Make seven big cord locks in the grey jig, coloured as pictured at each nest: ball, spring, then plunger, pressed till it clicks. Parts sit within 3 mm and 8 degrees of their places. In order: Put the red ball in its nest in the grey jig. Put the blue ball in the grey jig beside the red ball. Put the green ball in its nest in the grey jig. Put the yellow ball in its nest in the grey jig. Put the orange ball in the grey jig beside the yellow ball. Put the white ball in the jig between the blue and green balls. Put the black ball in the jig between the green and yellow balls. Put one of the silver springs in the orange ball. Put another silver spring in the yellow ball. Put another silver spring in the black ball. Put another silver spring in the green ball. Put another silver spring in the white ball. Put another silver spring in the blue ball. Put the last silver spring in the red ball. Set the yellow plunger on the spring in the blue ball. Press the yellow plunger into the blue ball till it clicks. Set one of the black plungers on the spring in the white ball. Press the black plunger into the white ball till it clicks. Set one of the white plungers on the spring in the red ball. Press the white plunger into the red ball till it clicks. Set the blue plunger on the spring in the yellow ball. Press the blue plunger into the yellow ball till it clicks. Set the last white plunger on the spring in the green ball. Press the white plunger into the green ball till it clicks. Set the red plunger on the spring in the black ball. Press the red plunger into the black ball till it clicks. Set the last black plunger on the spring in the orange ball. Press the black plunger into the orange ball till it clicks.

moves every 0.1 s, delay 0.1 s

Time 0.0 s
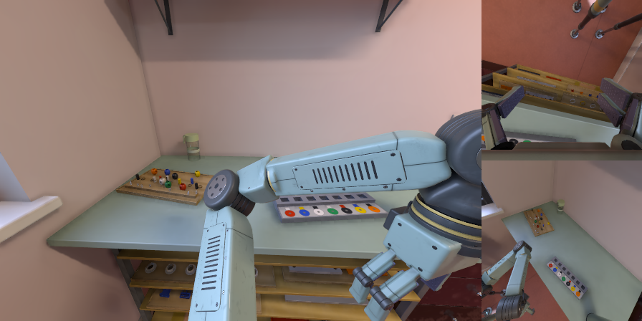C523 R561577287500600500403500477120e493559328 E487523

hold
R500498500
R500491500e500491500
R500483500e500482500
R500476500e500476500
R500472500e501474499
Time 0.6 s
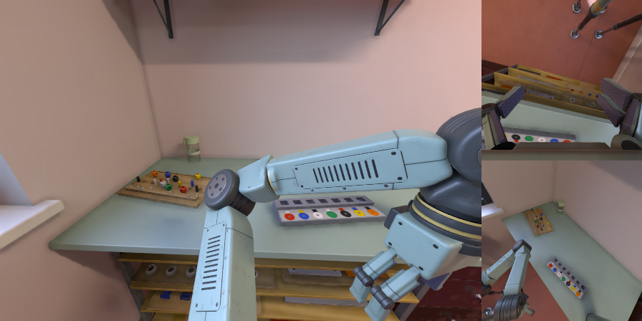C523 R561576287500600500403500477120e493560328 E487523

R500474500e501475499
R500476500e500477500
R500478500e500478500
R500478500e500478500
R500485500e499482501
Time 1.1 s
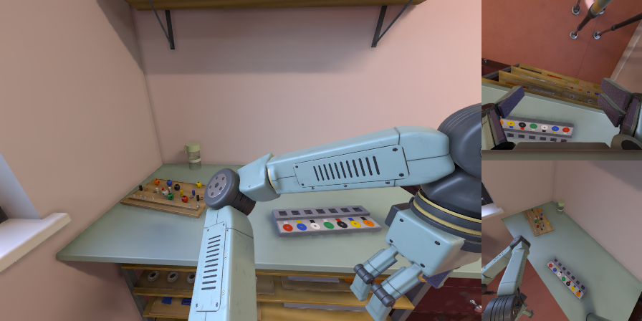C523 R561575287500600500403500477120e493559327 E487523

R500493500e499489501
hold
hold
hold
R500499500
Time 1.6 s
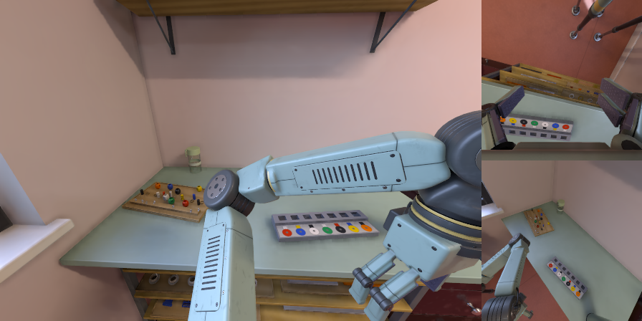C523 R561577287500600500403500477120e493559328 E487523

hold
B505501497
B516504491
B528507484
B540510477
B551512471
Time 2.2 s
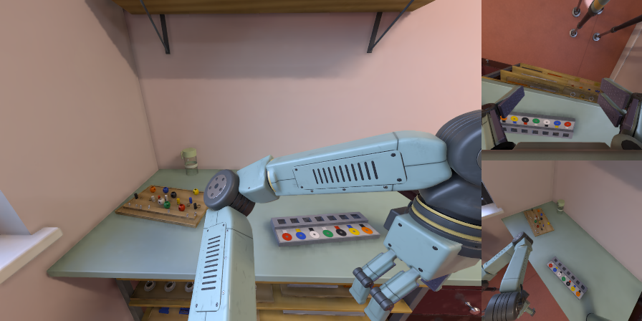C523 R561577287500600500403500477120e493558326 E487523

B558513467
B564514463
B566514462
B566514462
B564514463
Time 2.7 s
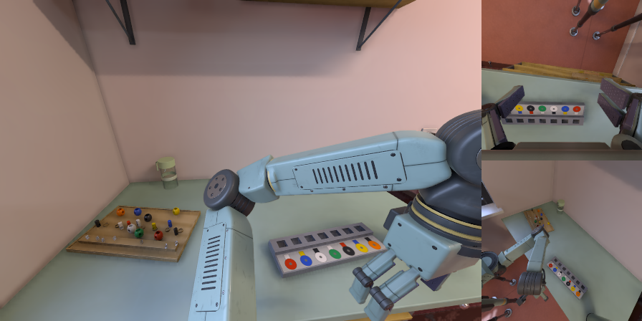C523 R561577287500600500403500477120e493558324 E487523

B558513466
B551512471
B542510476
B532507481
B519504489
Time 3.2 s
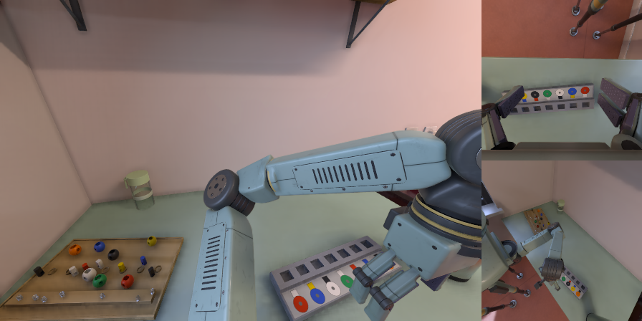C523 R561577287500600500403500477120e493558326 E487523

hold
hold
hold
hold
hold
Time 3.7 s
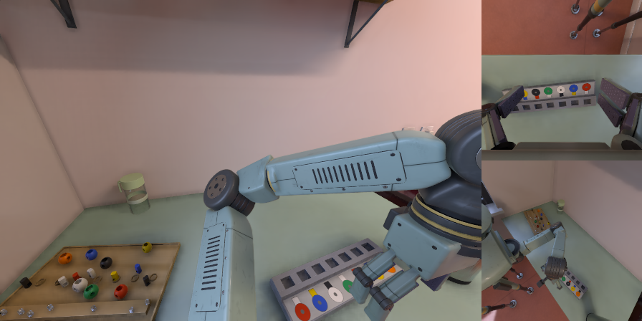C523 R561577287500600500403500477120e493559328 E487523

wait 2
E501503
E508521
E519551
E531584
E539607
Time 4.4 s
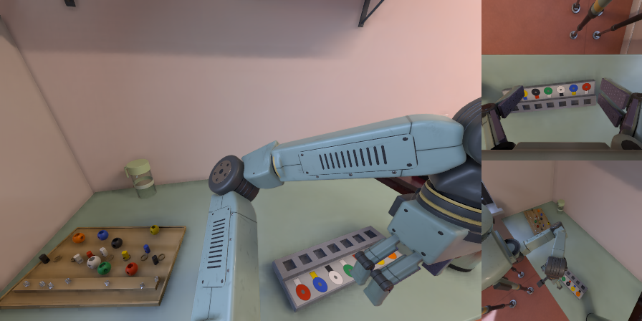C530 R564574284500600500402500481120e497556328 E489529

E540610
E534592
E522560
hold
hold
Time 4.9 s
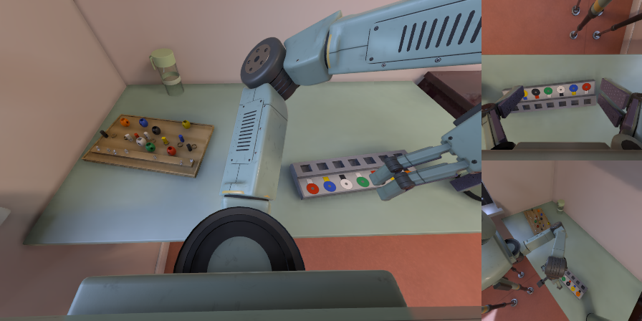C557 R573563276500600500400500499120e515545331 E500557

hold
hold
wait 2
R495493502e492494499
R488485505500499500500e482487498
R476481509500497500500e467482497
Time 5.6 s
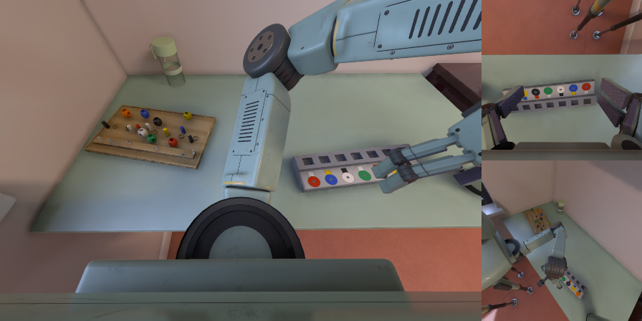C558 R573562276500600500400500499120e515544331 E500558

R465482513500497500500e453484497
R456488517500497500500e442491497
R450495519500497500500e434497495
R448500520500497501500e429500490
R446501521500497501500e425501482
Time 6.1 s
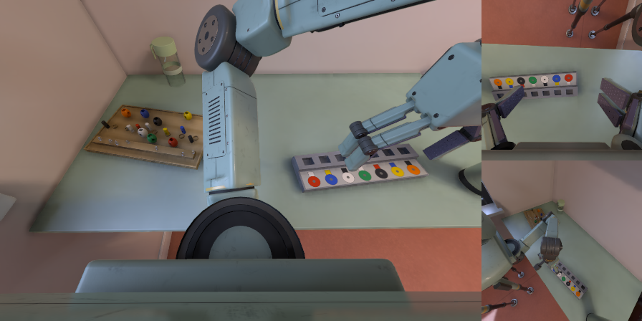C558 R554555283501600500400501494120e490538329 E500558

R447500521500497501500e424501474
R447500521500497501500e424500464
R447500520500497501500e425499454
R447500520500497501500e430498445
R447500520500497501500e437498438
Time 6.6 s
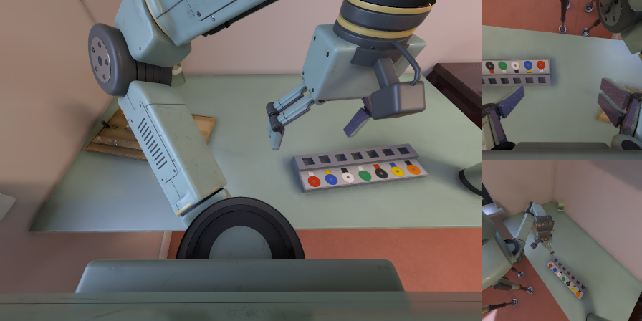C558 R527555294501600500401501489120e450539314 E500558

R448500521500497501500e447499435
R446500521500496501500e455498431
R448499520e466497434
R448500520501497501500e475497438
R448500521501497501500e483498445
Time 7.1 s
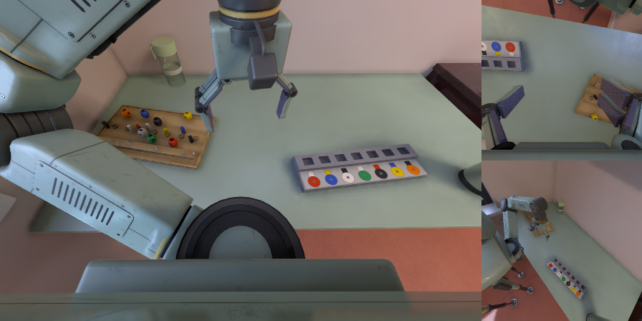C558 R499555304501600499401500484120e424539280 E500558

R448500521500496501500e489497452
R447500522500496501500e493497458
R447500522501497501500e496497466
R449500520501497501500e498498474
R461500515e500497483
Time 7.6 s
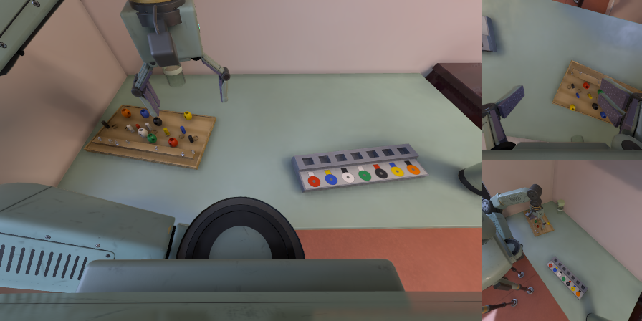C558 R472555314501600499402500478120e418538257 E500558

R482500508
hold
hold
hold
hold
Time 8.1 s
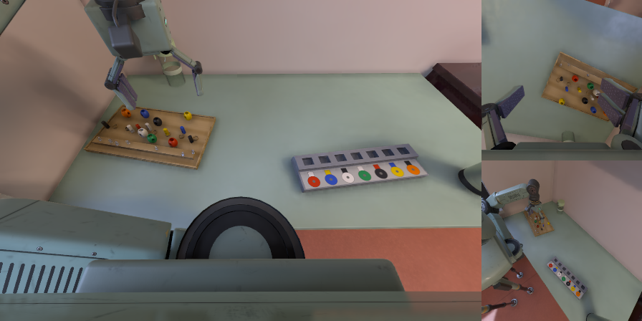C558 R462555318500600500403500476120e418537252 E500558

B500499504
B500496515
B500491530
B500486546
B501483558
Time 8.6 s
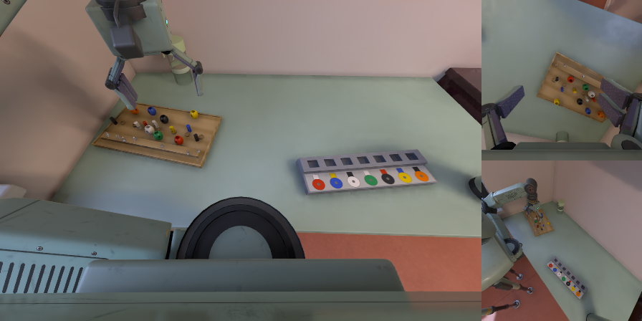C558 R462555318500600500403500476120e419537254 E500558

B502481567
B502480570
B502480568
B501481564
B501484555
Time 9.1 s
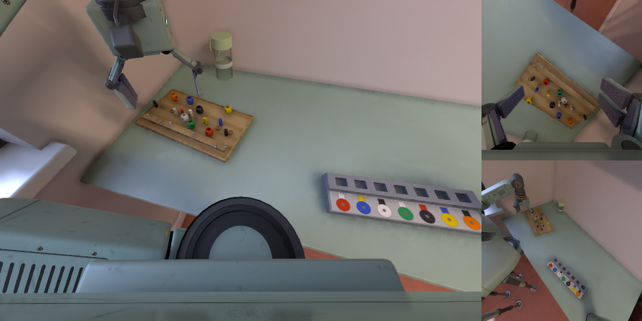C558 R462555318500600500403500476120e418537252 E500558

B501488543
B501493527
hold
hold
hold
